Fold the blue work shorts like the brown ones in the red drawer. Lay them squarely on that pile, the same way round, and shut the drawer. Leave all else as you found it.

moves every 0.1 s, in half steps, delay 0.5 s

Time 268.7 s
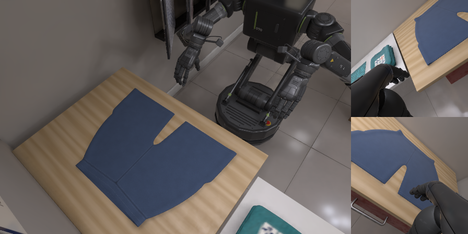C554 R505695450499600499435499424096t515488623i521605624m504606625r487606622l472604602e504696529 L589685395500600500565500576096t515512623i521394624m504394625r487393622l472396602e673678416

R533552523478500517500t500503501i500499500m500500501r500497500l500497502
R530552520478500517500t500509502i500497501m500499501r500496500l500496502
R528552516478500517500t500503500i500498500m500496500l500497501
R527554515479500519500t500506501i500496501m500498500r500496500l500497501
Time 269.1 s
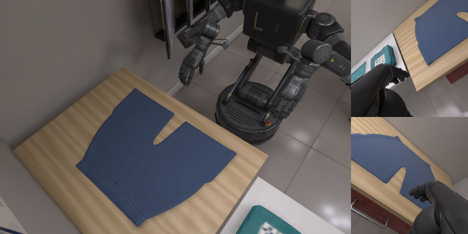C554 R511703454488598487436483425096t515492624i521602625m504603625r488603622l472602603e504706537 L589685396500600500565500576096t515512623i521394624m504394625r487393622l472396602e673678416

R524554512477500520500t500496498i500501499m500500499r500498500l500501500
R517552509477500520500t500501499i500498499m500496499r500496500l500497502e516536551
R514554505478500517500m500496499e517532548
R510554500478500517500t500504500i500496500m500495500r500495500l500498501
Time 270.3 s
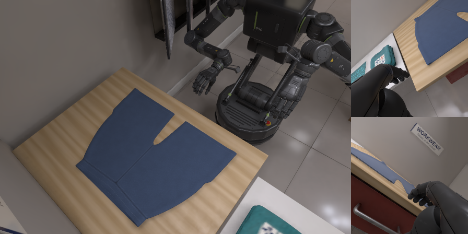C554 R521735457454572447453430446074t515504625i521592626m504593625r488591622l473592608e516731565 L589685396500600500565500576096t515512623i521394624m504394625r487393622l472396602e673678416

R505552486479500519500t500503500i500496500m500495500
R499548483479500519500t500503500i500496500m500495500r500497500l500497500
R486540473483500513500t500503500i500496500
R476534466486500511500t500504500i500496500r500498500
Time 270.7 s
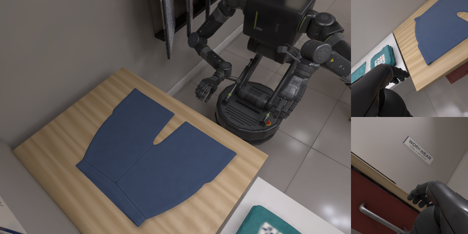C554 R523746454446556437463417458066t515506625i521587626m504587625r488585622l473586610e521736566 L589685396500600500565500576096t515512623i521394624m504394625r487393622l472396602e673678416

R470522465490500507500
R476516476494500505500t500501500i500499500
R486506488497500502500t500506499i500496499m500497499
Rt500502500i500499500m500499500
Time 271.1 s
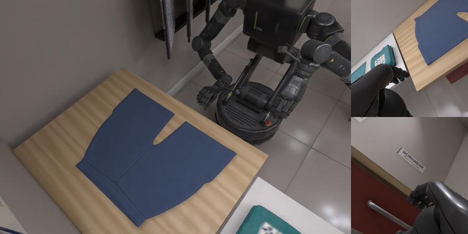C554 R522756450440541431474409469057t515510625i521582626m504580625r488581622l473583610e527740562 L589685396500600500565500576096t515512623i521394624m504394625r487393622l472396602e673678416

Rt500503500i500498500m500499500
Rt500499500i500502500m500501500
Rm500501500
hold
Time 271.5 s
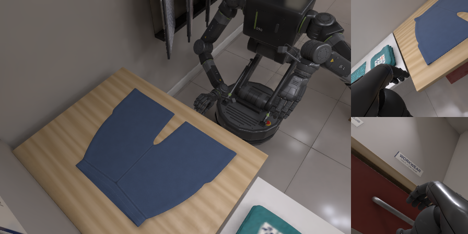C554 R518759445439534429477406474053t515512625i521580626m504580625r488580622l473582610e528740557 L589685396500600500565500576096t515512623i521394624m504394625r487393622l472396602e673678416

hold
R500496503
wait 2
R500498503
hold
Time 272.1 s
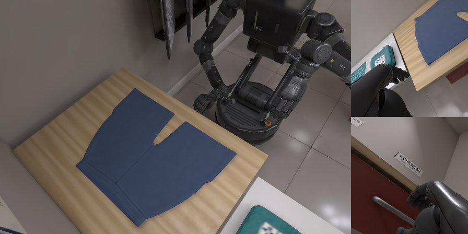C554 R517759444439534429477406474050t515515624i521579625m504579625r488580622l473582610e529740556 L589685396500600500565500576096t515512623i521394624m504394625r487393622l472396602e673678416

hold
R495500496t500503500i500499500r500499500l500499500
R489502489t500507499i500497500m500499500r500497500l500497500
R481502479t500501500i500499500m500500501
R478504474t500506500i500497500m500498500r500497500l500496500e497490470
R476504476t499500500l500500499
R480504477498500501500t500501500i500499500r500498500l500498500
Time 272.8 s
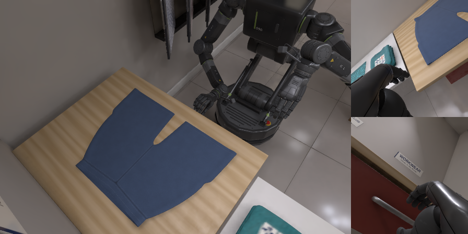C554 R517759445439534429477406474050t515514624i521579625m504579625r488580622l473582610e528740556 L589685396500600500565500576096t515512623i521394624m504394625r487393622l472396602e673678416

R484504482t500506499i500496500m500497500
R487500487t500499500i501500500m499500500l500498500
R494498495t500504500i500497500m500499500
Rt500497501i500500501m500498500
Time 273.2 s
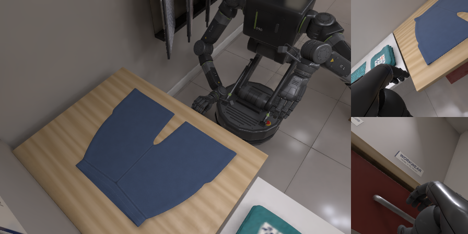C554 R514760441439534429477406474045t515518624i521578625m504579626r488577622l473579610e528739553 L589685396500600500565500576096t515512623i521394624m504394625r487393622l472396602e673678416

Ri500499500
Rt500503500i500496500m500495500r500495500l500495500
Rt500505500i500494500m500495500
Rm500495500r500495500l500495500
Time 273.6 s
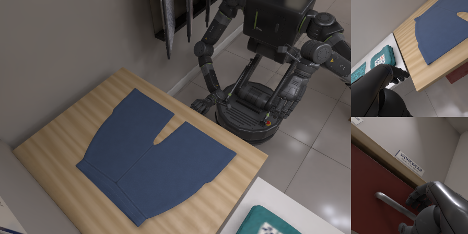C554 R510761436439534429478406475039t515522624i521575625m504576625r488575622l473577609e528738548 L589685396500600500565500576096t515512623i521394624m504394625r487393622l472396602e673678416

Rt500504500i500494500m500495500r500495500l500495500
Rt500504500i500494500m500495500r500495500l500495500
Rt500504500i500494500m500495500r500495500l500495500
Rt500504500i500494500m500495500r500495500l500495500
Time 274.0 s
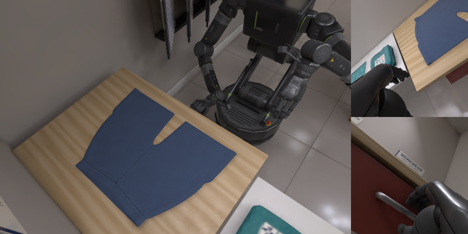C554 R510761436439534429478406475035t515522624i521572625m504573625r488573622l473574609e529738548 L589685396500600500565500576096t515512623i521394624m504394625r487393622l472396602e673678416

Rt500504500i500493500m500495500r500495500l500495500
Rt500504500i500493500m500495500r500495500l500495500
Rt499505500i500493500m500495500r500495500l500495500
Rt499505500i500493499m500495500r500495500l500495500
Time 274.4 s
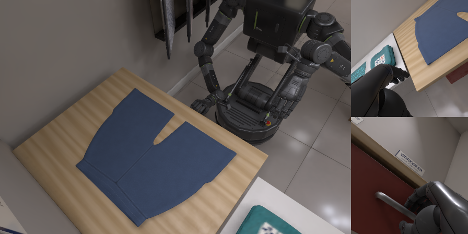C554 R510761436439534429478406474023t515528624i521564626m504566625r488566622l473568609e529738548 L589685396500600500565500576096t515512623i521394624m504394625r487393622l472396602e673678416

Rt500505500i500498499m500495500r500495500l500495500
Rt500505500m500495500r500500499l500495500
Rt500501500m500495500r500501499l500495500
Rt501506498i500494498m500499499r500498499l500495500
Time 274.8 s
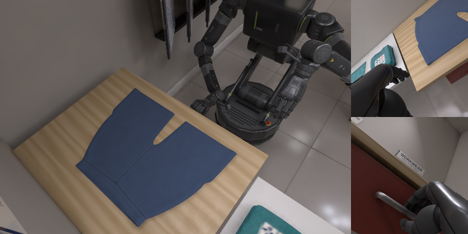C554 R510761436439534429478406474013t516532624i521558626m504561625r488561622l472562609e529738548 L589685396500600500565500576096t515512623i521394624m504394625r487393622l472396602e673678416

Rt502516493i499488496m500497497r500497499l501498500
Rt503527488i498483494m500494496r500496499l501497499
Rt503529487i498483493m501493496r500496498l501497499
Rt503527487
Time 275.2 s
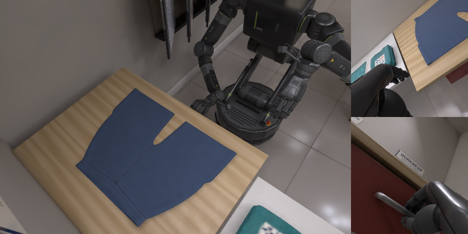C554 R510761436439534429478406474004t515537625i521556626m504555626r488558622l472556609e528738548 L589685396500600500565500576096t515512623i521394624m504394625r487393622l472396602e673678416

Ri501483492
Rm500494497r501497499
Rl502496499
hold
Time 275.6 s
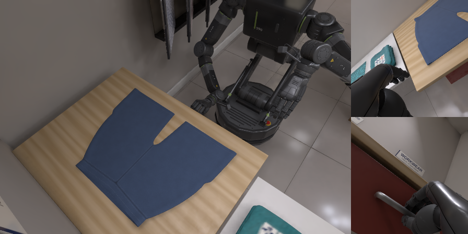C554 R510761436438534429478406474000t515539624i519554626m504554625r487557621l472555610e528738548 L589685395500600500565500576096t515512623i521394624m504394625r487393622l472396602e673678416

R502498506
R506498511
R512498519
R521498527
R526498533
R529498538
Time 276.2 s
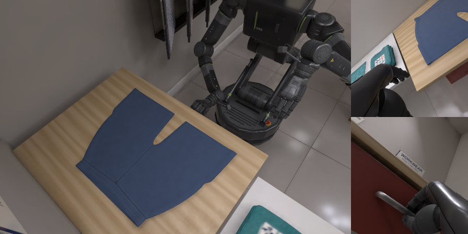C554 R510761436438534429479406474000t515539624i518553625m504553624r488557621l472554610e529738548 L589685396500600500565500576096t515512623i521394624m504394625r487393622l472396602e673678416

R529498538
R529498538
R529498538
R529498538
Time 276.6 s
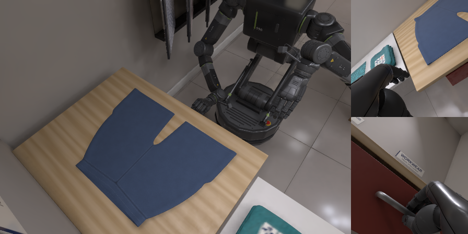C554 R513761439438534429479406474000t515539624i518553625m504553624r488557621l472554610e529738550 L589685396500600500565500576096t515512623i521394624m504394625r487393622l472396602e673678416

R529498538
R529498538
R529498538
R528498536
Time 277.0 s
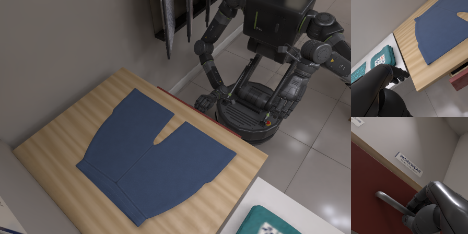C554 R519761446438534429479406474000t515539624i518553625m504553624r488557621l472554610e529740557 L589685396500600500565500576096t515512623i521394624m504394625r487393622l472396602e673678416

R529498538
R529498538
R529498538499500498500
R529498538
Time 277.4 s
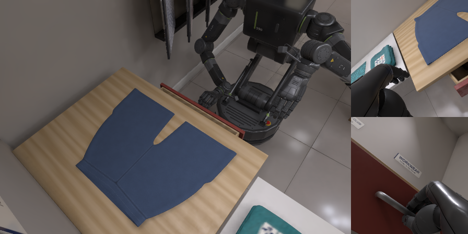C554 R525761453438534429479406474000t515539624i518553625m504553624r488557621l472554610e530741562 L589685396500600500565500576096t515512623i521394624m504394625r487393622l472396602e673678416

R529498538
R529498538
R528498536
R529498538
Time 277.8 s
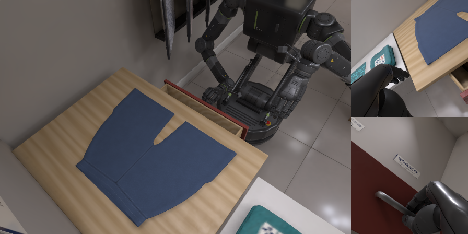C554 R530761459438534429479406473000t515539624i518553625m504553624r488557621l472554610e532743567 L589685396500600500565500576096t515512623i521394624m504394625r487393622l472396602e673678416

R529498538
R529498538
R529498538
R529498538
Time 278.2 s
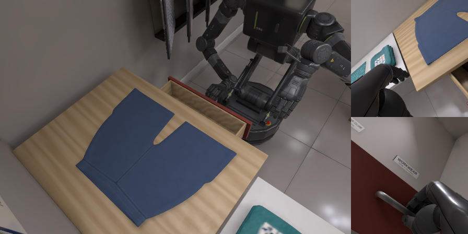C554 R535761466438534430479406473000t515539624i518553625m504553624r488557621l472554610e533743572 L589685396500600500565500576096t515512623i521394624m504394625r487393622l472396602e673678416

R528498536
R526498533
R523498530
R518498527
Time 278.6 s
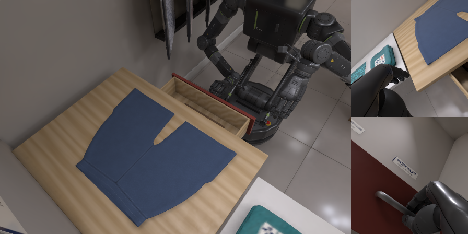C554 R541761472438534430479406473000t515539624i518553625m504553624r488557621l472554610e535744576 L589685396500600500565500576096t515512623i521394624m504394625r487393622l472396602e673678416

R513498520
R507498512
hold
hold
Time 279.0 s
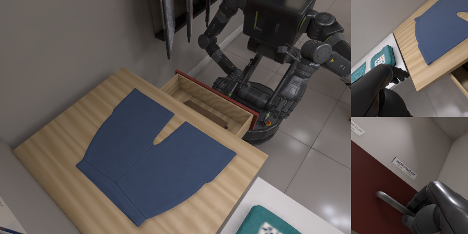C554 R545761477438534430479406473000t515539624i518553625m504553624r488557621l472554610e537744579 L589685396500600500565500576096t515512623i521394624m504394625r487393622l472396602e673678416

hold
R505498509
R507498512
R509498515
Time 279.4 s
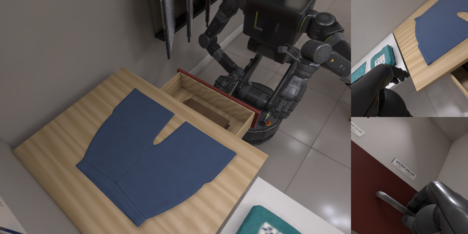C554 R548761480438534430479406473000t515539623i518553625m504553624r488557621l472554610e538744582 L589685396500600500565500576096t515512623i521394624m504394625r487393622l472396602e673678416

R508498514
R508498514
R508498514
R509498515
R509498515
R509498515
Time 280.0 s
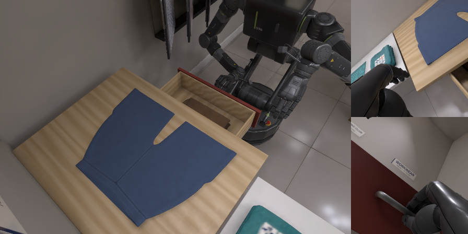C554 R549761481438534430479406473000t515539623i518553625m504553624r488557621l472554610e538745583 L589685396500600500565500576096t515512623i521394624m504394625r487393622l472396602e673678416

R509498515
R509498515
R509498515
R508498514
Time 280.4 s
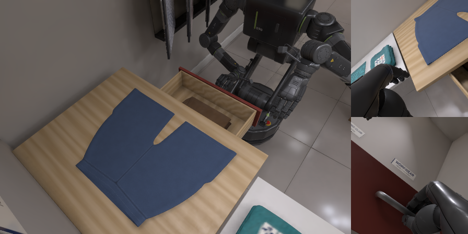C554 R550761483438534430479406473000t515539623i518553625m504553624r488557621l472554610e539745584 L589685395500600500565500576096t515512623i521394624m504394625r487393622l472396602e673678416

R509498515
R509498515
R509498515
R508498514
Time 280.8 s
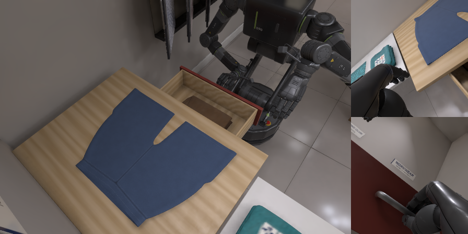C554 R552761485438534430479406473000t515539623i518553625m504553624r488557621l472554610e540745585 L589685396500600500565500576096t515512623i521394624m504394625r487393622l472396602e673678416

R508498514
R509498515
R509498515
R509498515
